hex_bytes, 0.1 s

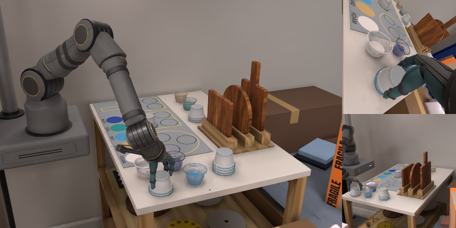R -27 575 892, 0 100 0, 52 0 85, 68, tips 13 -1 105, 20 79 106, 5 80 105. Base. Camera 616, 0 38 92, 100 0 0

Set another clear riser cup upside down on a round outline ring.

80080080080080080027C7FF8128008017ED800800800800800800800
